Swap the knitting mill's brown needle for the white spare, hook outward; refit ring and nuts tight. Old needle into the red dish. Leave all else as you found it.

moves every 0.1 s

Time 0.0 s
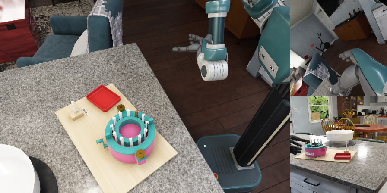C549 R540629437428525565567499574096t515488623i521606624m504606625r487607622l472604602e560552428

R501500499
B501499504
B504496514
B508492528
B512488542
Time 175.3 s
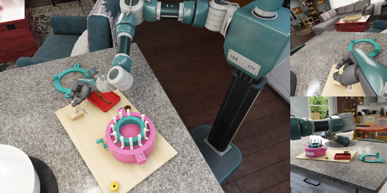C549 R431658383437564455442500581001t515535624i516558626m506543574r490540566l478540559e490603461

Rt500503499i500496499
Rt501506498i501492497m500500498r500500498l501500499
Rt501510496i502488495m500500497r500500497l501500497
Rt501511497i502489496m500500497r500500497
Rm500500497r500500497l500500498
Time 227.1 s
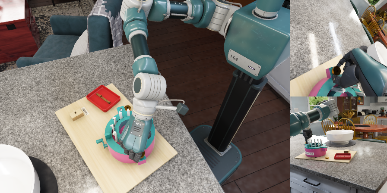C549 R496654327499600506462505408013t515528624i515567625m507544574r490540566l479539559e494584428

R502499500500527502500t501515496i502486496
R503499500499540502500m500500497r500500497l501500497
R503499500499548503500t502513496m500500497r500500497
R503499499499553504500m500500497r500500497l500500498
R502499499499555504500t503511497m500500497r500500497l500500498
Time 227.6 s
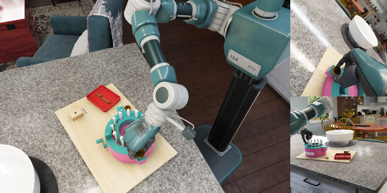C549 R497654327499600506411502454010t514530624i516566625m507544569r491540561l479540555e501579414

R502499499499555503500
R502499499499555503500t504512497m500500497r500501497l500501498
R502499499500548503500
R502498499500536503500t504511497i501488497m500500497l500501498
R502498500500522501500i501489497m500501498r499501499l500501499
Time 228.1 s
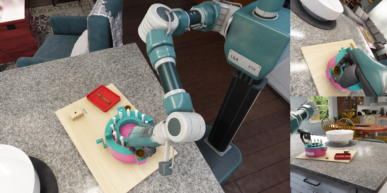C549 R497654327498600506407496537010t514530624i515566625m507544564r491541557l479541552e512584395

R502499500500510500500t504510497l500501499
R501499500t504508498i502490497m500501499r499502499
Rt503507499i501491498
hold
Rt501504499i500496499
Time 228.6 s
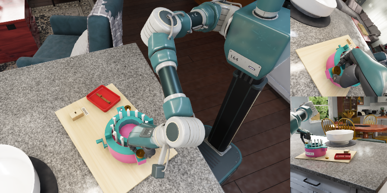C549 R497653327499600507411496545011t515530624i515566625m507545563r490543556l478542551e513585393

R501499500500498501500t500500499i501500500r500499500
R501499500500495500500t500499500i500501500
R501499500500492500500t500499500i500501500
R501499501500484499500t500498500i500502500
R501499501501472498500t500498500i500503500
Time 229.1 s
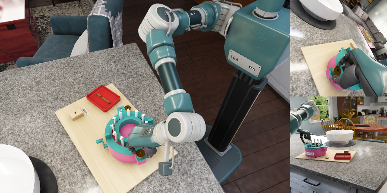C549 R497653327499600506404497528015t514527624i515569626m507545563r490542556l478542551e511583396

R501499501501461498500i500502500
R501500501501453497500t501497500m500499503r500499502l500499501
R501500502501449497500m500499504r500500503
R501500501501448497500m500499507r500499503l501498505
R501500500500447497500m500500506r500501505
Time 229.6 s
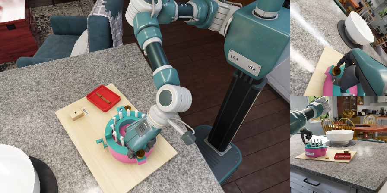C549 R497653327498600507416503446018t515524624i515571626m507544569r490541560l478540554e501580414

R501500500500447496500t500499501m499500506r500499505
R500499500500454497500m499499503r500499504l500500502
R500499499500465498500t500499500m500500502r500499503l500500502
R501499498500479499500m500500502r500500502
R501500499500491499500l500500502
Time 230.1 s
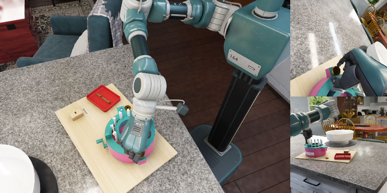C549 R496653327498600507464506407019t515523624i515571626m506543574r490540565l478539558e494585428

R502500500r500500501
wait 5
R502500500
hold
hold
Rt500504500i500494500
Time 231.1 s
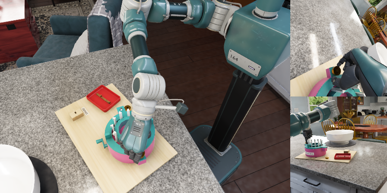C549 R496654327499600506465506407019t515523624i515571626m506543574r490540566l478539559e494586428

R501500500500501501500
R501500500500504501500t500504500i500496500
R502499500500508501500i500496499l501500500
R503499501500520501500t501506499i501492498m500500498r500501498l501500499
R503500501500533502500t501511497i502487496m500500497r500500497l501500497
